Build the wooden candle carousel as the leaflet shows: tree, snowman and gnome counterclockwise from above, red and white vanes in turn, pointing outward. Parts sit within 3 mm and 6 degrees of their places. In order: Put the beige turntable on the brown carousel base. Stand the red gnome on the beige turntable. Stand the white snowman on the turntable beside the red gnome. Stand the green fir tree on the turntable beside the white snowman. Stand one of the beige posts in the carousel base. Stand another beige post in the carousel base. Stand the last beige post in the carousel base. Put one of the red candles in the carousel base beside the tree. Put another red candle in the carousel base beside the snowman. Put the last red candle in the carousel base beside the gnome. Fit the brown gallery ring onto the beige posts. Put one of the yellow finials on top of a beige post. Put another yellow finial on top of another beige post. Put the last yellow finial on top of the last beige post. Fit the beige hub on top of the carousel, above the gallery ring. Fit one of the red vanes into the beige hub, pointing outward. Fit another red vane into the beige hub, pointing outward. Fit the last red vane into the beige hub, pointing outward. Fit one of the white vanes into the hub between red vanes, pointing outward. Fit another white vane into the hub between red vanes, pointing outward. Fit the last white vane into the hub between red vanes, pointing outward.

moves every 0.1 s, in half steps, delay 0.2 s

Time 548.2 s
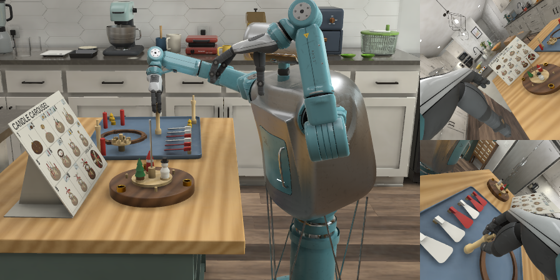C517 R447630768500600500499500400014t515532624i525561626m506561625e510600786 L518565562474597503596526488096t515512623i521394624m504394625e566590531

R462464401500504500500
R456482382500506500500
R457494373500506500500
R465496370499508502500
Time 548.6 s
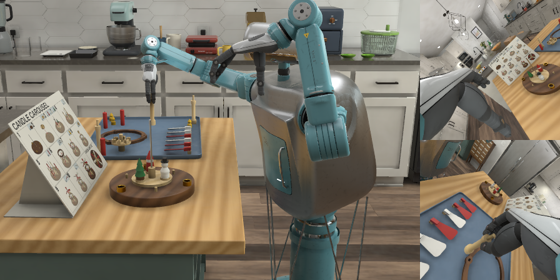C517 R440618751500600500496500400014t515532624i524561626m506561625e500599779 L518565562474597503596526488096t515512623i521394624m504394625e566590531

R475496369499508502500
R482498368497508501500
R487498367497508501500e459498459
R495496366500508500500
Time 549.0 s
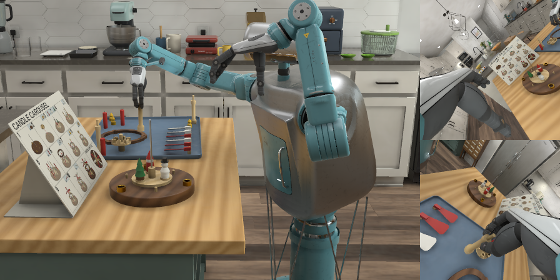C517 R434617723500600501491501400014t515532624i524561626m506561625e489600770 L518565562474597503596526488096t515512623i521394624m504394625e566590531

R499496367500510500500
R502498366497510501500
R504496367497508501500t503514496m500494498
R504496367499508502500
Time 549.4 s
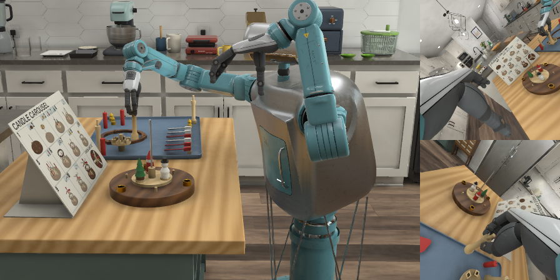C517 R433616697500600501485501401014t515532624i524561626m506561625e482599762 L518565562474597503596526488096t515512623i521394624m504394625e566590531

R504498367499508502500e463484419
R504498367499508502500
R504496369499508502500
R505498377498506499500
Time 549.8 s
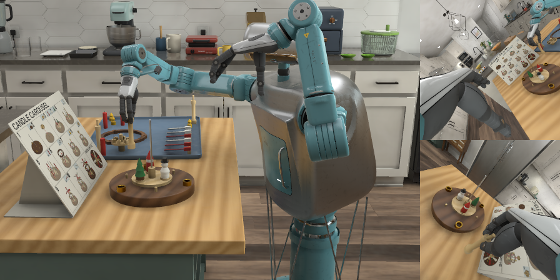C517 R434615665500600500478500402014t516532625i524561626m507560625e472597740 L518565562475597503596526488096t515512623i521394624m504394625e566590531

R503502389498504499500
R502506407499504502500
R502512428
R500520454499502502500e500500468
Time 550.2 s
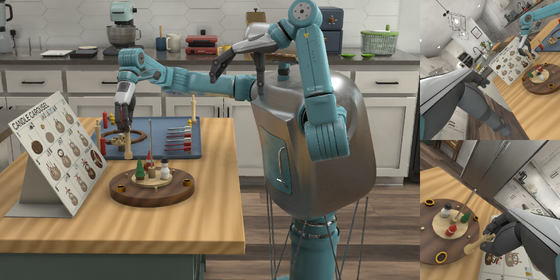C517 R436615642501600500475500403014t516532625i524561626m507560625e469595725 L518565562474597503596526488096t515512623i521394624m504394625e566590531

R499528481
R499522497
R500512500
R500504500
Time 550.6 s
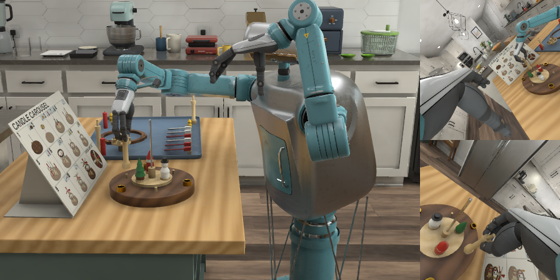C517 R436620631500600500473500404014t516532625i524561626m507560625e468596717 L518565562474597503596526488096t515512623i521394624m504394625e566590531

hold
hold
hold
hold
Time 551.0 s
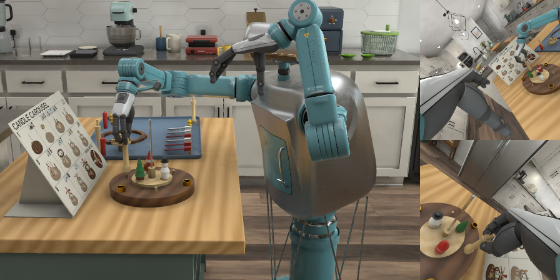C517 R436621631500600500473500404014t516532625i524561626m507560625e468596717 L518565562474597503596526488096t515512623i521394624m504394625e566590531

R498502503497500498500
R498506508495500497500
R499508506
R499510502
R500512500
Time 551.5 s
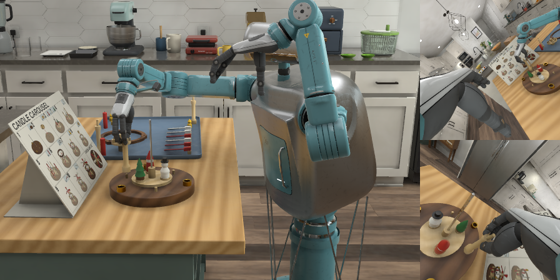C517 R436622632501600498473498404014t516532625i524561626m507560625e468598718 L518565562474597503596526488096t515512623i521394624m504394625e566590531

R500512500
R500510500
R500510500
R500512500
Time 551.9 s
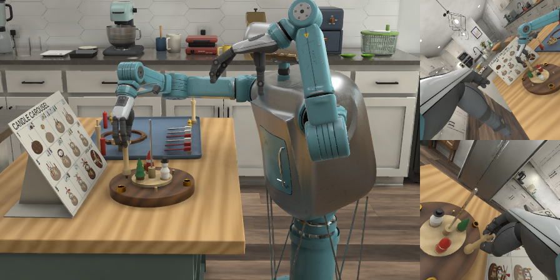C517 R436624632501600497473498404014t516532625i524561626m507560625e468599719 L518565562474597503596526488096t515512623i521394624m504394625e566590531

R500512500
R500512500
R500510500
R500506500
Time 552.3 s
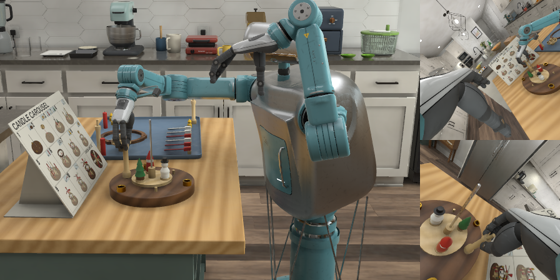C517 R436626632501600497473498404014t516532625i524561626m507560625e468600719 L518565562474597503596526488096t515512623i521394624m504394625e566590531

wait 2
Rt501507498i499495498m500497499
Rt500501500i500499500m500499500
Rt500499500i500501500m500501500
Rt500499500i500502500m500502500
Rt500498500i500502500m500503500
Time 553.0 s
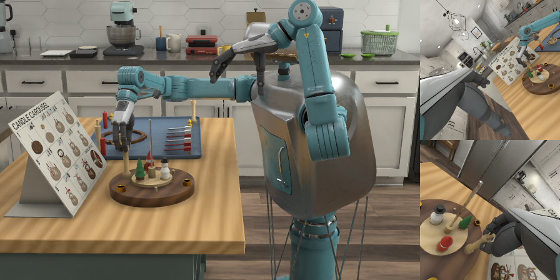C517 R436627632501600497473498404016t515530625i525562626m507561625e468601719 L518565562474597503596526488096t515512623i521394624m504394625e566590531

Rt500498500i500503500m500503500
Rt500493500i499509500m500508500
Rt500492499i499509499m500509500
hold
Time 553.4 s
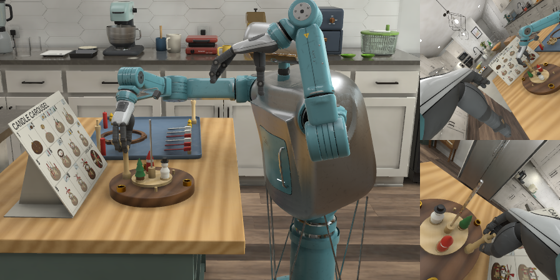C517 R436627632501600498473498404022t515528625i525565626m507564625e468601719 L518565562474597503596526488096t515512623i521394624m504394625e566590531

Rt500497500i500502500
hold
hold
R500488500
R500464500t500501500
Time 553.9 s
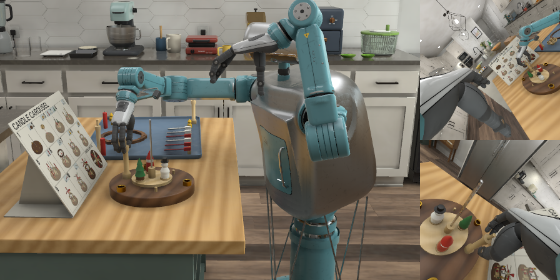C517 R436627632501600498473498404037t515521625i524573626m507572625e468601719 L518565562474597503596526488096t515512623i521394624m504394625e566590531

R500436500
R499410502
R495396513500504500500e506438490
R486390533500510500500e509432500
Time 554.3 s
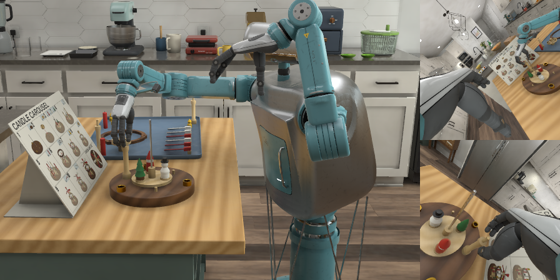C517 R436618632501600497473498404036t515521625i524573626m507573625e469594717 L518565562474597503596526488096t515512623i521394624m504394625e566590531

R471400560500518500500
R459418585500524500500
R451438603502528501500
R449450611502530501500
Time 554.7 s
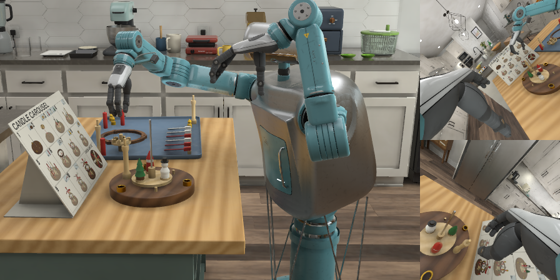C517 R431596641501600497464498407036t515522625i524573626m507573625e471582720 L518565562474597503596526488096t515512623i521394624m504394625e566590531

R448458613502534501500
R445464614503536499500e515474543
R445468614503536499500e514470536
R447468615502534501500
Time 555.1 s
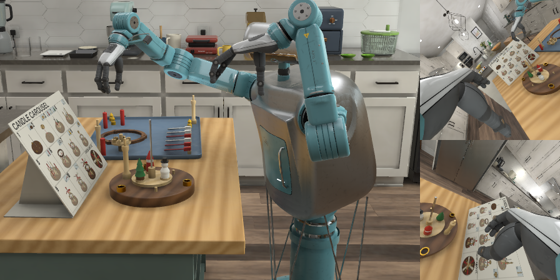C517 R420585665500600498443498418036t515522625i524573626m507573625e473577730 L518565562474597503596526488096t515512623i521394624m504394625e566590531

R446476617502534501500
R444486616502532501500
R446510612503530499500
R451542603503528499500
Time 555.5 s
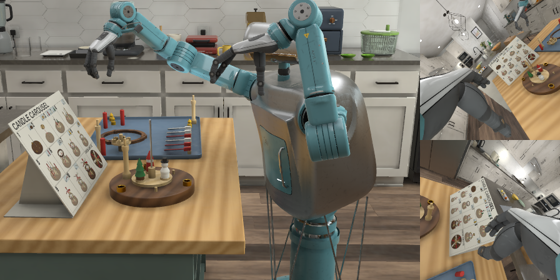C517 R410580687500600498426499432036t515522625i524573626m507573625e475574735 L518565562474597503596526488096t515512623i521394624m504394625e566590531

R462578580502522501500
R477606545502514501500e504566566
R490614517e510564563
R498608503500502500500
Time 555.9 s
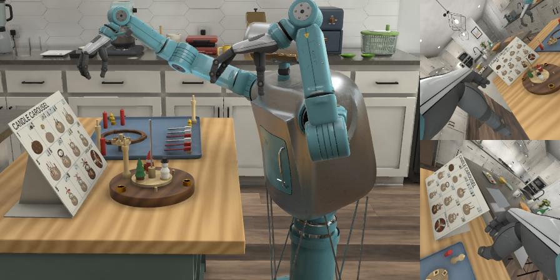C517 R399591709500600500414500450036t515522625i524573626m507573625e476582745 L518565562474597503596526488096t515512623i521394624m504394625e566590531

R500592500
R501578498
R500560500
R502544501
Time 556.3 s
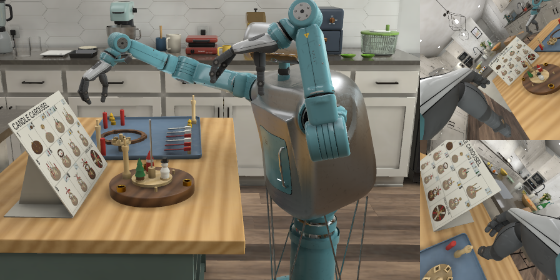C517 R398611710500600500413500451036t515522625i524573626m507573625e477590752 L518565562474597503596526488096t515512623i521394624m504394625e566590531

R500528500
hold
R500502500
hold
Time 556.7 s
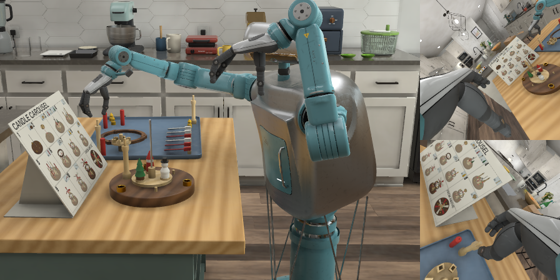C517 R398621710500600500413500451036t515522625i524573626m507573625e478596755 L518565562474597503596526488096t515512623i521394624m504394625e566590531

hold
R502518501
R502536501
R502546501
R501544498
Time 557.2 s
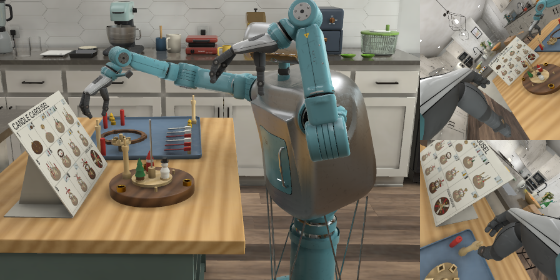C517 R398624710500600500413500451036t515522625i524573626m507573625e479598756 L518565562474597503596526488096t515512623i521394624m504394625e566590531

R500536500
R500526500
R500514500
hold
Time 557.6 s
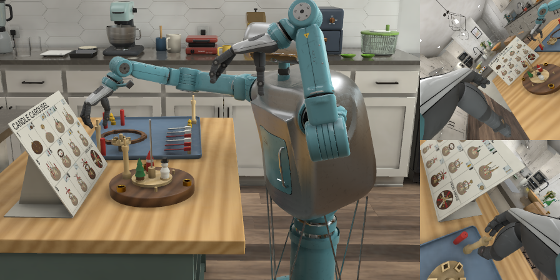C517 R398631710500600500413500451036t515522625i524573626m507573625e479600757 L518565562474597503596526488096t515512623i521394624m504394625e566590531

hold
Rt500503500i500496500m500497500
Rt500506500i500494500m500495500
Ri500493500
Rt500505500i500493500m500495500
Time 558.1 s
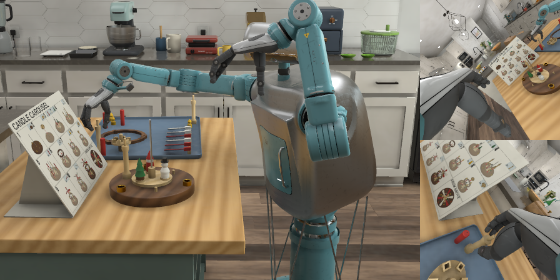C517 R398633710500600500413500451035t515522625i524572626m507572625e480601758 L518565562474597503596526488096t515512623i521394624m504394625e566590531

Rt500505500i500493500m500495500
Rt500505500i500493500m500495500
Rt500505500i500493500m500495500
Rt500500499i500498499m500495500
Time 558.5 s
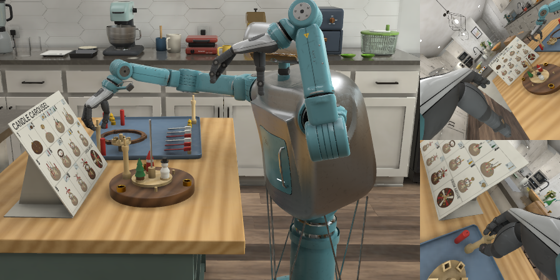C517 R398633710500600500413500451019t515530625i524562626m507565625e480601758 L518565562474597503596526488096t515512623i521394624m504394625e566590531

Rt500505498i499497498m500499499
Rt501511497i499495498m500498498
Rt501516496i499493498m499496498
Rm499495498
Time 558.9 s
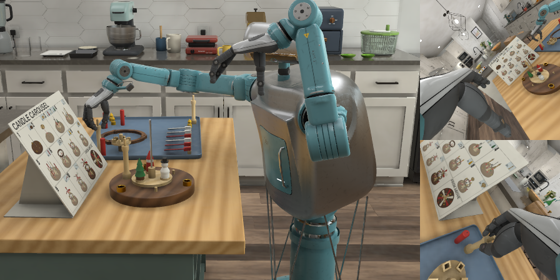C517 R398633710500600500413500451016t515529624i524559625m507562626e480601758 L518565562474597503596526488096t515512623i521394624m504394625e566590531

R500500500500502500500i498493498m500494498
R500492500500516500500t502512496m500493497
R500486500500530500500
R500486500500542500500
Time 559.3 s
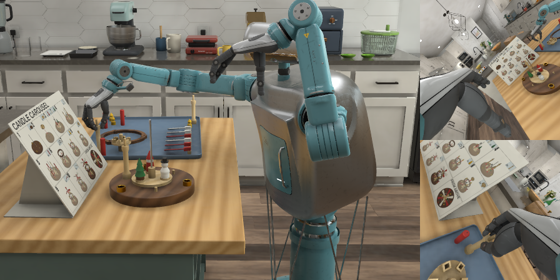C517 R398633710500600500413500451013t515532624i525558626m506563625e480601758 L518565562474597503596526488096t515512623i521394624m504394625e566590531

R500490500500548500500e497484496
R500490500500552500500
R500486500500550500500
R500470500500530500500
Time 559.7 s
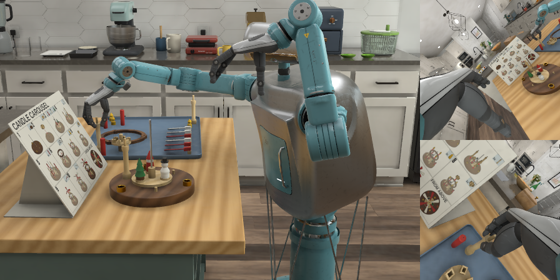C517 R398630710500600500402500483013t515532624i524559626m506563625e479598757 L518565562474597503596526488096t515512623i521394624m504394625e566590531

R498448499500510500500
R500420500
R501400498
R501382498502500501500
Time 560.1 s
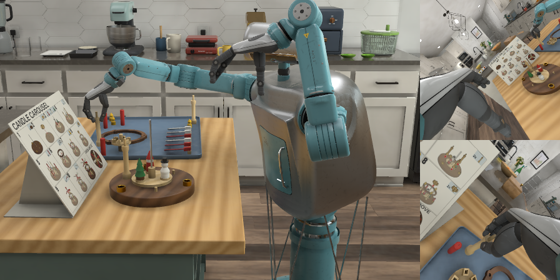C517 R398624710500600500400500501013t515532624i524559626m506563625e478596754 L518565562474597503596526488096t515512623i521394624m504394625e566590531

R500374500e492432457
R500368500e498422451
R503368495500498500500
R509370484500496500500
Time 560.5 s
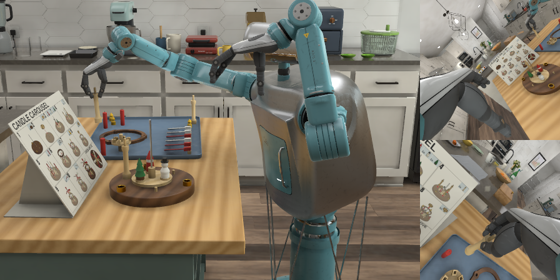C517 R398596710500600500400500502013t515532624i524559626m506563625e476580745 L518565562474597503596526488096t515512623i521394624m504394625e567590531

R518374469500492500500
R533390445502490501500
R544414421502488501500
R554446404502488501500
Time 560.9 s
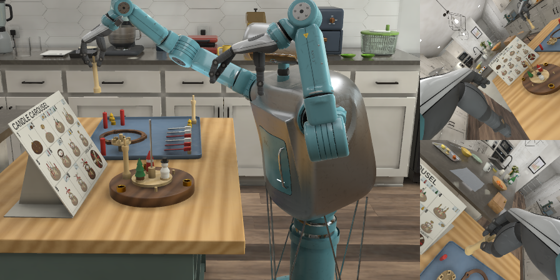C517 R401569706501600499400501497013t515532624i524559626m506563625e479563727 L518565562474597503596526488096t515512623i521394624m504394625e566590531

R561472395500486500500
R564496389500486500500e498502495
R564512387500486500500t500512497
R566520386500484500500
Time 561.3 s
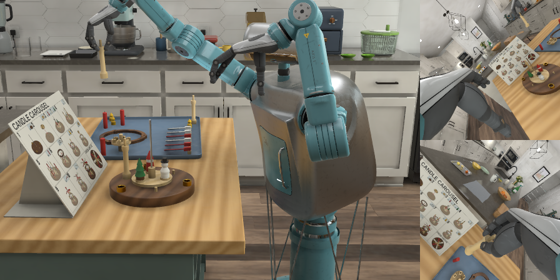C517 R412559688500600500401500489013t515532624i524559626m506563625e481559720 L518565562474597503596526488096t515512623i521394624m504394625e566590531

R566522386498484499500
R566520386499484497500
R565518388499484497500e503502449
R566518386498484499500e510492449
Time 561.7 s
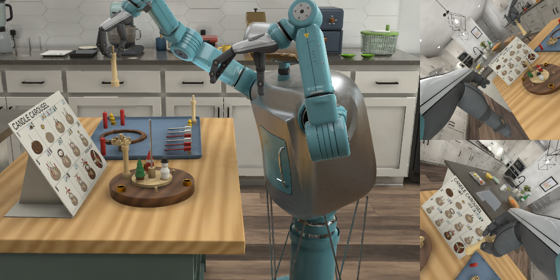C517 R428563661499600500403499476013t515532624i524558626m506563625e480561714 L518566562475597503596526488096t515512623i521394624m504394625e566590531

R565520388498484499500e516488447
R565522388500484500500e518494439
R564526389500484500500e518500435
R563536391498486499500e517508434
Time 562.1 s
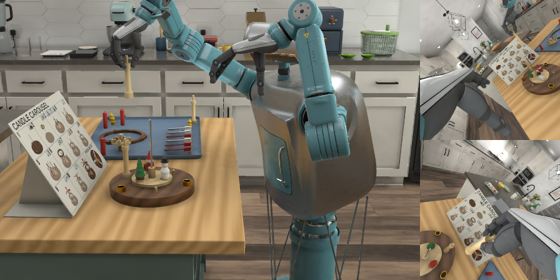C517 R443567637500600500406500465013t515532624i524558626m506563625e483559701 L518565562474597503596526488096t515512623i521394624m504394625e566590531

R559552398498488499500e512518438
R553574410500488500500e507518456
R542592425500490500500e502516480
R526608453498492499500e484528500
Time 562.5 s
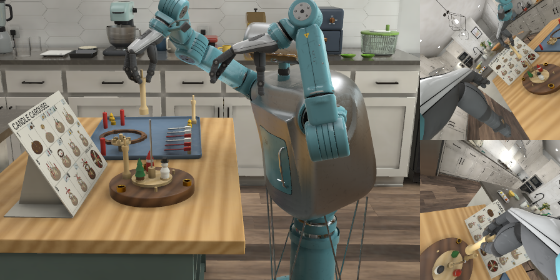C517 R455574616500600500410500457013t515532624i524558626m506563625e485561691 L518565562474597503596526488096t515512623i521394624m504394625e566590531

R513620477e469546515
R504618493
R501604498
R500584500
